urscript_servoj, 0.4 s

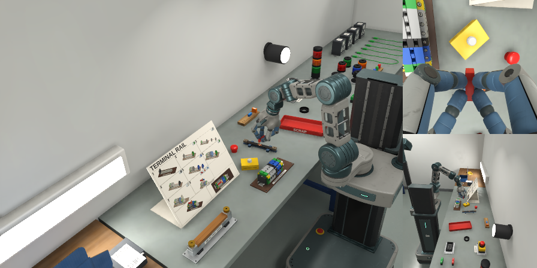R joints 6 100 5 117 -8 42 35, 154 -406 971, 3 -30 -95, -71 -68 19, 16, tips 0 -18 155, 17 0 155, 0 17 155, -18 0 155. Torso joints 568. Base. Camera 1412 393 2015, -60 -57 -56, -64 76 -9
servoj([0.1079, 1.7445, 0.0811, 2.0340, -0.1482, 0.7359, 0.6187])
rq_move(230)
set_thumb([0.000, -0.018, 0.155])
set_index([0.017, 0.000, 0.155])
set_middle([0.000, 0.017, 0.155])
set_ring([-0.018, 0.000, 0.155])
set_torso([0.568])
set_base([0.000, 0.000, 0.0000])

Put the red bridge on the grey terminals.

servoj([-0.0015, 1.5390, 0.1133, 2.0220, 0.0483, 0.9698, 0.7758])
rq_move(254)
set_thumb([0.000, -0.005, 0.149])
set_index([-0.003, -0.002, 0.144])
set_middle([0.001, -0.005, 0.143])
set_ring([0.004, -0.002, 0.142])
set_base([0.000, 0.000, -0.0002])
